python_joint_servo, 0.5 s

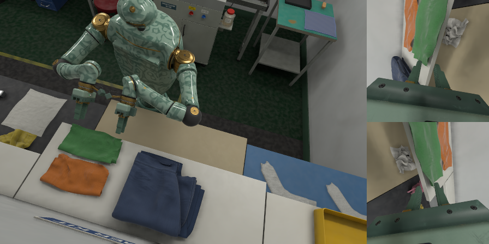R joints 75 17 -56 117 69 -123 10, 545 -28 363, 82 17 -55, 54 11 84, 32. L joints 97 38 -78 130 91 -135 50, 512 163 362, 81 17 -56, -55 -11 -83, 32. Torso joints 343. Base. Camera 756 507 1198, -45 -13 -89, -45 88 10
right.servo_j([1.314, 0.299, -0.986, 2.040, 1.196, -2.155, 0.179])
right.gripper.move(0.032)
left.servo_j([1.686, 0.670, -1.363, 2.267, 1.590, -2.365, 0.879])
left.gripper.move(0.032)
torso.move(0.343)
base.move(0.000, 0.000, 0.000)

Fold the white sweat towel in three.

right.servo_j([1.356, 0.322, -0.972, 2.125, 1.451, -2.349, 0.362])
right.gripper.move(0.036)
left.servo_j([1.802, 0.673, -1.405, 2.333, 1.823, -2.413, 1.030])
left.gripper.move(0.036)
